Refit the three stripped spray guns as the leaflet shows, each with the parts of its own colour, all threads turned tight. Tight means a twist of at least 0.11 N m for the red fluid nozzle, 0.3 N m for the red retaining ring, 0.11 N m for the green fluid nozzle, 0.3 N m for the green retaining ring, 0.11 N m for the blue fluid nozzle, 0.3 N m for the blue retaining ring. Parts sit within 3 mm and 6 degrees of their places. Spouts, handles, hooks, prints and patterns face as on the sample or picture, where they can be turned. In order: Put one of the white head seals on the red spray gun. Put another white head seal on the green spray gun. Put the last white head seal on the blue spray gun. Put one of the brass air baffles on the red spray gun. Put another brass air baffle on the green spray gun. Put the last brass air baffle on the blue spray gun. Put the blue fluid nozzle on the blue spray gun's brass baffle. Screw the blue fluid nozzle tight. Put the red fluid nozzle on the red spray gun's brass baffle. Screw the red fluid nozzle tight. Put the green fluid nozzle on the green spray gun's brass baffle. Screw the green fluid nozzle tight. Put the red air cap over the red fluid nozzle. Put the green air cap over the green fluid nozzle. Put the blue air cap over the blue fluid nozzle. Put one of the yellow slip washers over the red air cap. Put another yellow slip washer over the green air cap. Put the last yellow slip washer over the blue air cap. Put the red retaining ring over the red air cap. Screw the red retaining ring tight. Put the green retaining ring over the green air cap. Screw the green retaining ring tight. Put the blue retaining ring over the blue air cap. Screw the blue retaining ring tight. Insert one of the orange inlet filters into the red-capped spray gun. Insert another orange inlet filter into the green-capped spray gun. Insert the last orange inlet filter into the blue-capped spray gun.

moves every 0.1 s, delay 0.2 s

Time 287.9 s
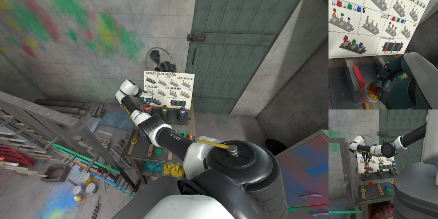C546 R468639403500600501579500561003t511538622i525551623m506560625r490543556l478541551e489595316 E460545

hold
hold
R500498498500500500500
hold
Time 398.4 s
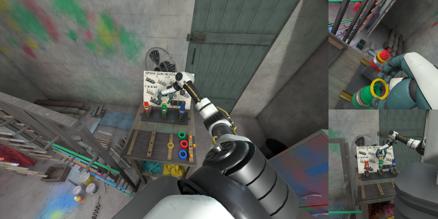C546 R501632398485599502402485512034t515521624i524571625m506570625r491541560l478540554e560599324 E460545

R500500498500500501500
R500501498
R500502499
R499502499
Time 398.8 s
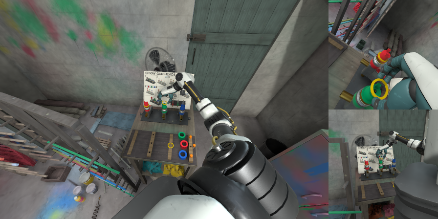C546 R501632398484599501402484512034t515521624i524571625m506570625r491541560l478540554e560599324 E460545

hold
R498499499
R498499499
hold
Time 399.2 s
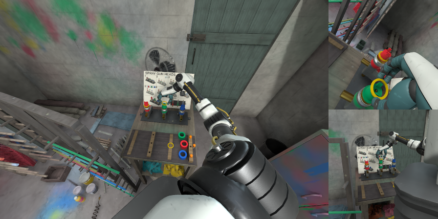C546 R501633398484599501402484512034t515521624i524571625m506570625r491541560l478540554e560599323 E460545

R499501498
R500502498
R500501498
hold
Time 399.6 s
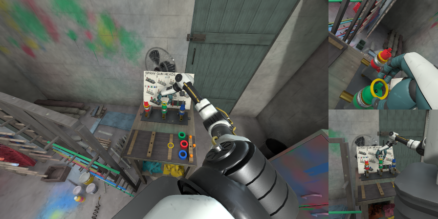C546 R501634398484599501402484512034t515521624i524571625m506570625r491541560l478540554e559600323 E460545

hold
R499498498502500498500
R499499498505500494500
R498500497508501492500
R498500496509501491500
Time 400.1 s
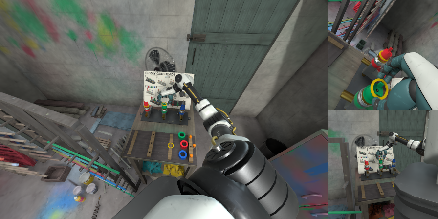C546 R501634398486599503402486511034t515521624i524571625m506570625r491541560l478540554e559600323 E460545

R498501496507501493500
R499502498
R500502499501500498500
R500502500
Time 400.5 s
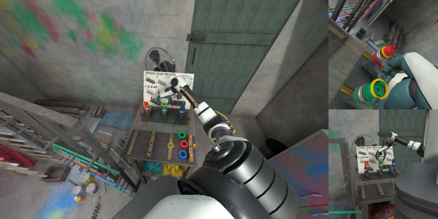C546 R500635398496599513401495512034t515521624i524571625m506570625r491541560l478540554e559603321 E460545

R500501500
R500501499499500500500
R499502499498500500500
R499503499497500500500
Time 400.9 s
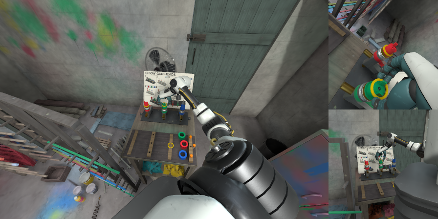C546 R501637398497599513401496512034t515521624i524571625m506570625r491541560l478540554e558604321 E460545

R499504500496500500500
R500504500496500499500
R500505499496500499500
R499503499496500499500t501506499i499498500m500498500r499501499
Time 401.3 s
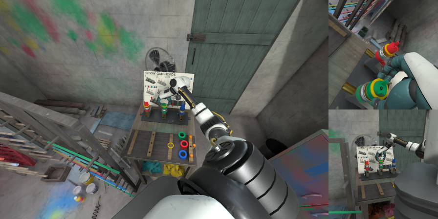C546 R501639399497600508401496512034t515521624i524571625m506570625r491541560l478540554e555604322 E460545

hold
hold
R500499498
hold
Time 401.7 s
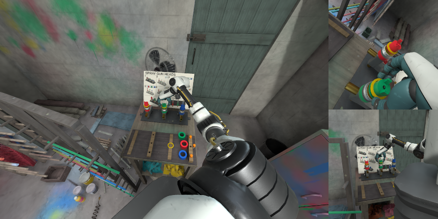C546 R500640399498600504401498512034t515522624i523572626m507571626r490542560l478541554e553604323 E460545

hold
hold
Rt500503500i500498500m500498500
Rt500501500i500499500m500499500
Rt500498500i500502500m500502500
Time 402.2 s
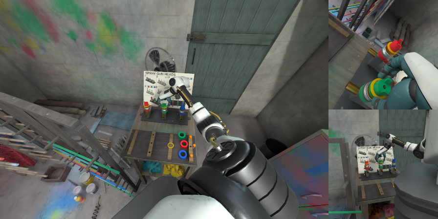C546 R500641398499600504401498512034t515522624i523572626m507571626r490542560l478541554e553604322 E460545

Rt500496500i500504500m500504500
hold
Rt500499500m500504500r500499502l500500501
Rm500502500r500498503l501499503
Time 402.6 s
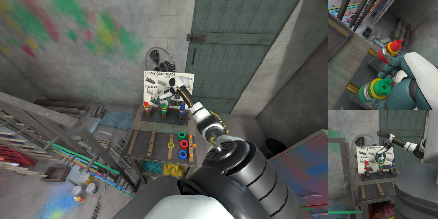C546 R500641398499600504401498512040t515519624i524575626m507574626r490542560l478541554e553604322 E460545

Rm500501499r500499505l501498503
Rl501499503
Rr500500502
Rm500499500r500500502l500500502
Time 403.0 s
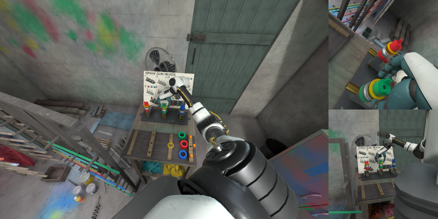C546 R500641398499600504401498512042t515518624i524576626m507576626r490540564l479539557e553604322 E460545

Rl500500501
hold
R500497499t500499500m500501500
R500490498
R500481497500499500500
R500484484
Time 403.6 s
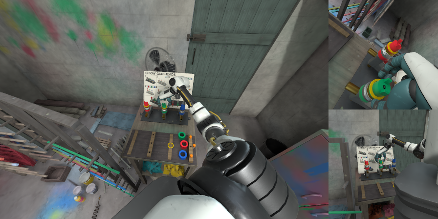C546 R501640398499600504401498512043t515518624i524576626m507576625r490540566l479539560e553604323 E460545

R499495468500499500500
R498512453
R498523447499498500500
R500531446499498500500
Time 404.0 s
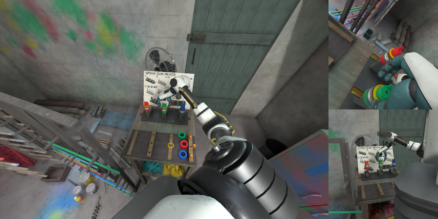C546 R500638389499600504401498511043t515518624i524576626m507576625r490540566l479539560e563604318 E460545

R503533448499497500500
R506534449499496500500
R509534450499495500500
R513533451498495500500
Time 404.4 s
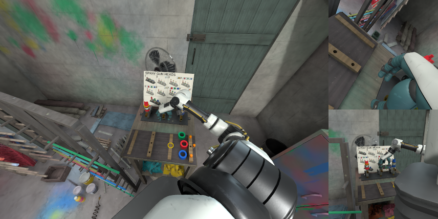C546 R502651369499600503400499507043t515518624i524576626m507576625r490540566l479539560e577605307 E460545

R516533451498494499500
R517532454498494499500
R516530458499494499500
R513526467499495500500
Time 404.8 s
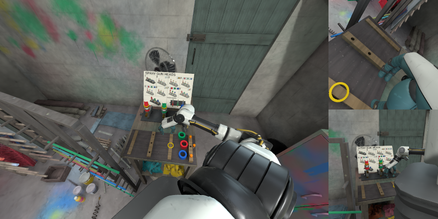C546 R507664350500600501400500500043t515518624i524576626m507576625r490540566l479539560e588602297 E460545

R508521476499496500500
R504513488
hold
hold
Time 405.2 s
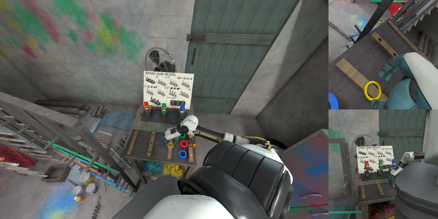C546 R512673340499600500400499494043t515518624i524576626m507576625r490540566l479539560e591603291 E460545

hold
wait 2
R498499500
hold
hold
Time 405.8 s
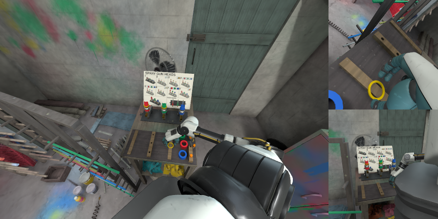C546 R512673340500600500400500494043t515518624i524576626m507576625r490540566l479539560e591603291 E460545

hold
R499503501
R499508501
R498510500
R498508500
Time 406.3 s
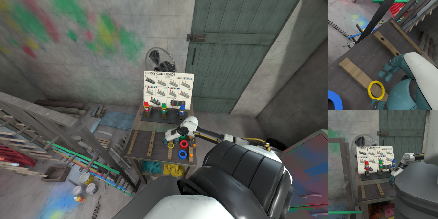C546 R512674340500600500400500494043t515518624i524576626m507576625r490540566l479539560e590605290 E460545

R499504500
R499501500
hold
hold
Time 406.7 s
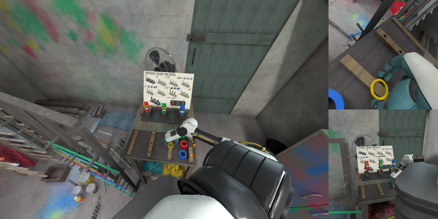C546 R512677341500600500400500494043t515518624i524576626m507576625r490540566l479539560e588607288 E460545

hold
Rt500505500i500494500m500495500
hold
Rt500505500i500494500m500495500
Rt500501500i500498500m500499500
